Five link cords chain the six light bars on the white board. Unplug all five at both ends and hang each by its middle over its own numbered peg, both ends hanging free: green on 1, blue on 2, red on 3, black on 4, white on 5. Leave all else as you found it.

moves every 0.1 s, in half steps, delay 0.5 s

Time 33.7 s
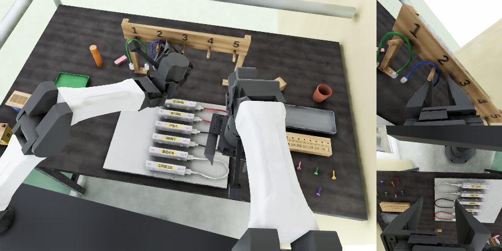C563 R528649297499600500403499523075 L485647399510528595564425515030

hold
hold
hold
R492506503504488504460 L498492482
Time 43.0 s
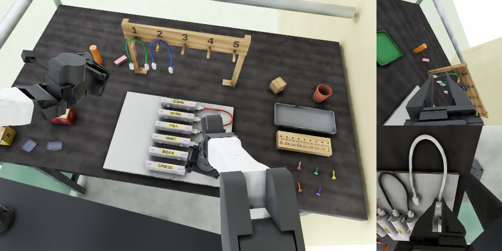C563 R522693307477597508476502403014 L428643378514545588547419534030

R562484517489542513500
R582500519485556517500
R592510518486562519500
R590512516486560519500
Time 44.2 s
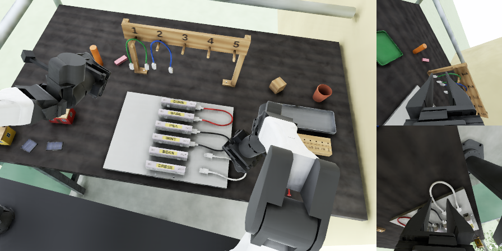C563 R546688311467594510432483429035 L428643378514545588547419534030

hold
hold
hold
hold
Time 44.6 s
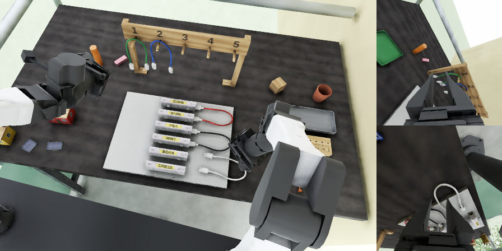C563 R549688311466593511428481433035 L428643378514545588547419534030

hold
hold
hold
hold
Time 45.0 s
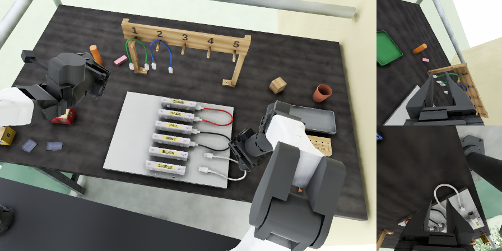C563 R549688311466593511428481433035 L428643378514545588547419534030

hold
hold
hold
hold
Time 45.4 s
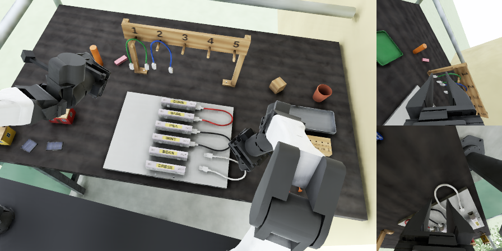C563 R549688311466593511428481433035 L428643378514545588547419534030

R502514500498508502500
R502528500496514502491
R504544498496518502500
R503552494496518502500
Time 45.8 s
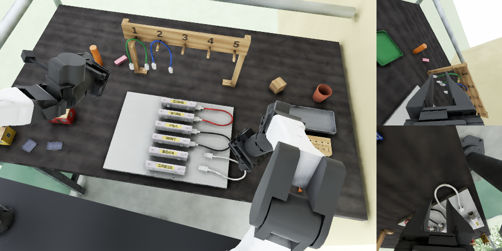C563 R549688311466593511428481433035 L428643378514545588547419534030

R503548492
R501538494496508500500
R499524494
R501516494
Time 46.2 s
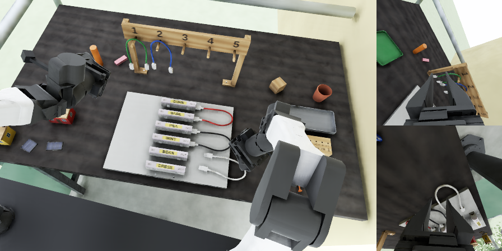C563 R549690312466593512426481435026 L428643378514545588547419534030

hold
R499510492496502500474
hold
hold
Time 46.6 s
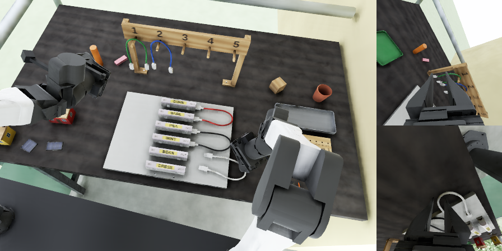C563 R550696312467593513422481440026 L428643378514545588547419534030

hold
hold
hold
R498492500504496496500
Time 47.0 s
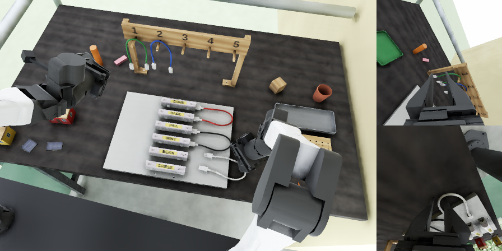C563 R550697312467593514422481441022 L428643378514545588547419534030

R492476505509492487500
R489454509516486479500
R483436513524478472500
R475418518533472463500
R469406519540468456500
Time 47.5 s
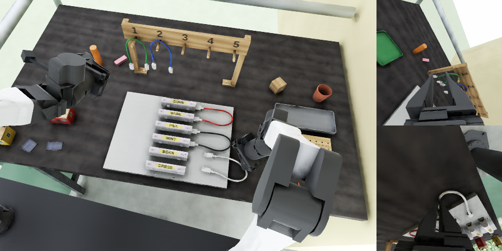C563 R550697312467593514422481441003 L428643378514545588547419534030

R459396518544466450500
R453392518548464446500
R450394524547462444500
R448398531549460442500
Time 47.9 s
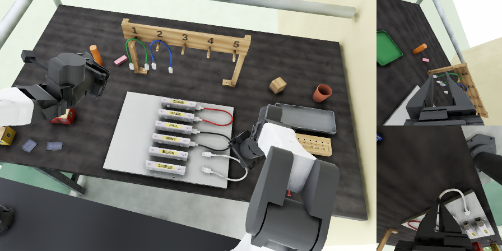C563 R548690313476595519426495433003 L428643378514545588547419534030

R452404544549462442500
R455412558549462442500
R463426578545464444500
R470440597540466446500
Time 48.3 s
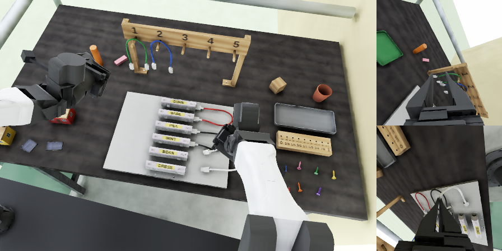C563 R540673317497591542445533424003 L428643378514545588547419534030

R484446620538470453500
R498452635537474459500
R503454648535474465500
R513456655533478469500
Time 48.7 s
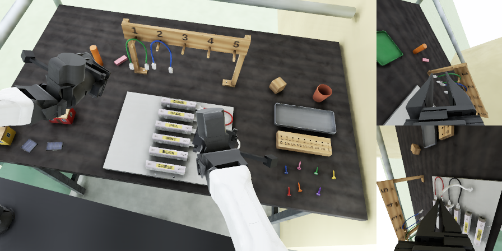C563 R532658325512574566479567429003 L428643378514545588547419534030

R520464657530480471500
R521476655526484474500
R520488643520486478500
R519498627517488485500
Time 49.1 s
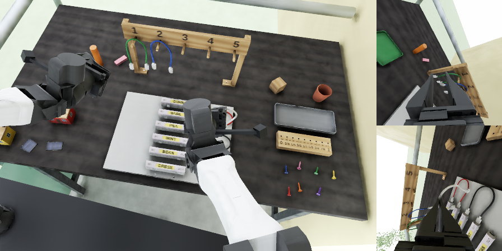C563 R529650345516554583511582444003 L428643378514545588547419534030

R519506609511492489500
R518510593507496493500
R514512569506498496500
R510514549
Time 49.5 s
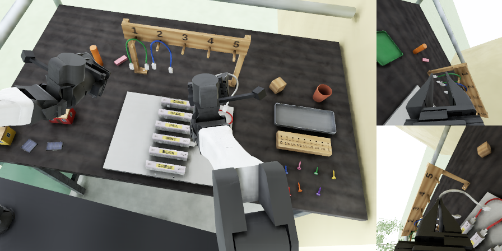C563 R532645370513537592530587461003 L428643378514545588547419534030

R507514532
R506510522
R503504514
hold
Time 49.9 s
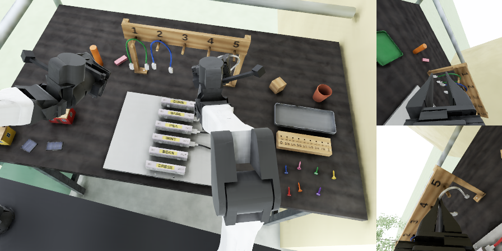C563 R534646388511532594536587466003 L428643378514545588547419534030

hold
hold
hold
hold
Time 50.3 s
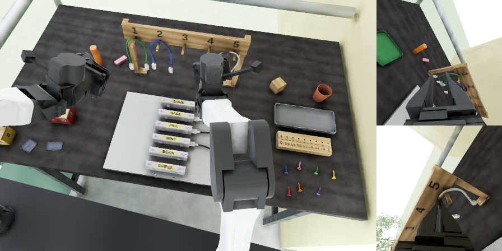C563 R535649392511532594537587467003 L428643378514545588547419534030

hold
hold
hold
hold
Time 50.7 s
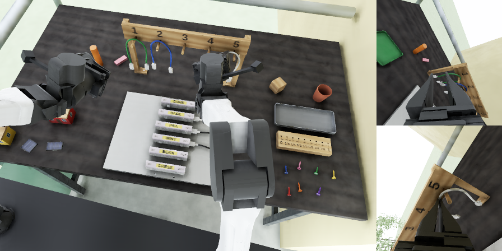C563 R535649392511531594537587467003 L428643378514545588547419534030

R503498508504498500527
hold
hold
R503502506502500498500
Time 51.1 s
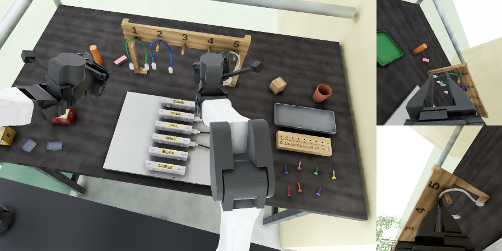C563 R535649392511531594537587467003 L428643378514545588547419534030

hold
hold
hold
hold
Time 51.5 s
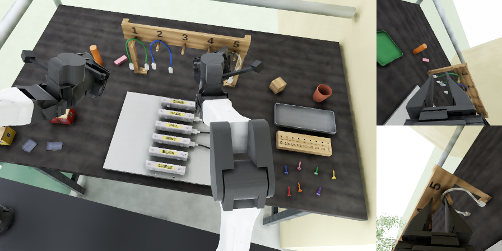C563 R535648392510530595537587468030 L428643378514545588547419534030

hold
R499494484502500500505
R493486462
R488490425492502505500
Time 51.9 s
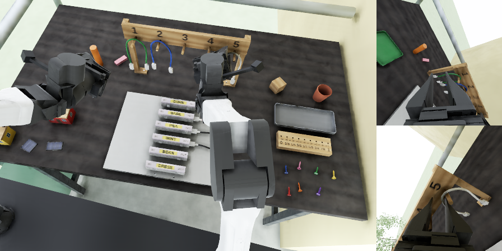C563 R535648392511530595537587468030 L428643378514545588547419534030

R479494401483502512500
R466498403470500525500
R461510415459500536500
R465534421443504543500
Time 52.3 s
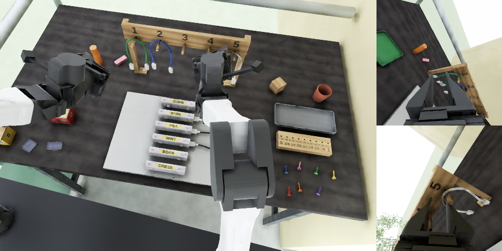C563 R534648392510530595537587468035 L428643378514545588547419534030

R473562416432506548500
R475578418426508551500
R471580420424508551500
R473572424426510551500
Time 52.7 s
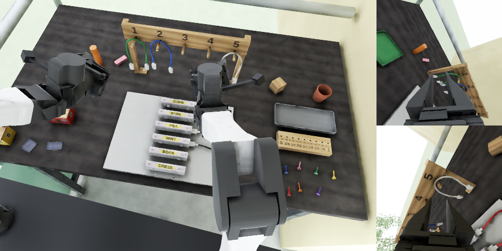C563 R531648377507542590530586457035 L428643378514545588547419534030

R474572428426510551500
R470576426426508551500
R466582427428508550500
R460588435436506544500
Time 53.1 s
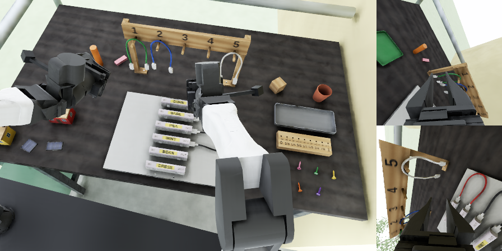C563 R526661363494575566507566425035 L428643378514545588547419534030

R457592447449506535500
R457590464468502523500
R462584477481502514500
R471566488
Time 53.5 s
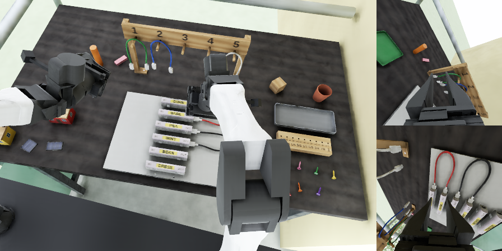C563 R521673351471591530490528405035 L428643378514545588547419534030

R475552490494500503465
hold
hold
hold
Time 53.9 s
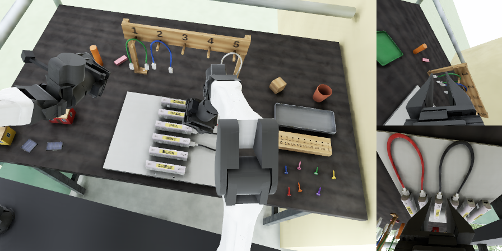C563 R514688342455589505485499401035 L428643378514545588547419534030

hold
hold
R537508483493502487500
R580496477494506472500
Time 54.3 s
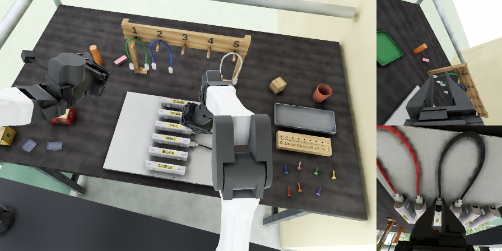C563 R511693342454589505485498401014 L428643378514545588547419534030

R614488474491508461500
R642484472490514451500
R658484470489524447500
R664486468487532445500
R656486469
R592488474491518471500
hold
